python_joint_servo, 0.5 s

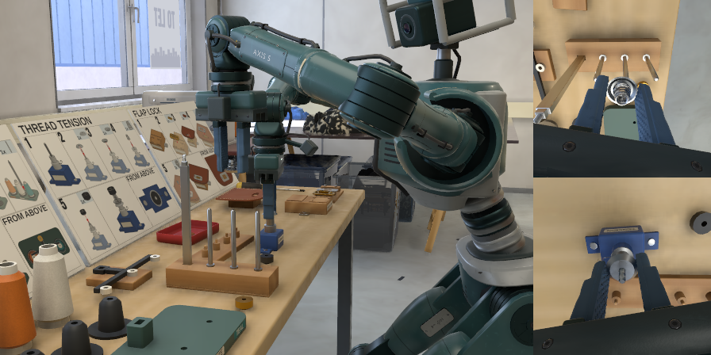R joints 107 -4 -99 87 -72 82 -92, 377 106 77, 0 0 -100, 0 100 0, 29. L joints 122 63 -97 102 109 -108 108, 412 324 205, -1 0 -100, -92 38 1, 29. Torso joints 262. Base. Camera 233 1295 358, 12 -98 -17, -99 -12 -1
right.servo_j([1.866, -0.061, -1.727, 1.513, -1.260, 1.422, -1.613])
right.gripper.move(0.029)
left.servo_j([2.123, 1.098, -1.699, 1.778, 1.906, -1.879, 1.892])
left.gripper.move(0.029)
torso.move(0.262)
base.move(0.000, 0.000, 0.000)

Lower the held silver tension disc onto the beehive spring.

right.servo_j([1.848, -0.064, -1.743, 1.518, -1.278, 1.402, -1.607])
right.gripper.move(0.000)
left.gripper.move(0.000)
